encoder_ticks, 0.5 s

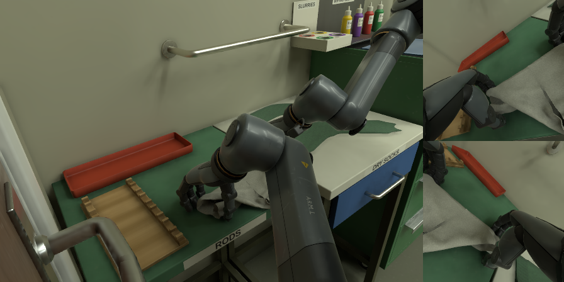R joints 68 48 -101 120 19 -69 105, 492 -27 17, 2 -1 -100, 100 8 2, 55, tips 17 10 123, 27 82 125, 6 82 125, -16 82 121. L joints 1 37 -36 124 -1 -77 55, 481 175 16, 1 1 -100, -99 -11 -1, 60, tips 17 -7 124, 27 -83 125, 6 -84 125, -16 -83 121. Torso joints 625. Camera 125 480 425, 66 -58 -48, -69 -72 -7
2819,2598,897,3410,2270,1260,3248,55,17,10,123,27,82,125,6,82,125,-16,82,121,2057,2469,1636,3463,2041,1168,2672,60,17,-7,124,27,-83,125,6,-84,125,-16,-83,121,625

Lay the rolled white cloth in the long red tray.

2817,2596,896,3408,2266,1259,3250,38,16,18,123,26,72,125,6,72,125,-15,72,121,2059,2467,1634,3459,2039,1169,2673,44,17,-14,124,25,-74,125,6,-74,125,-15,-74,121,625
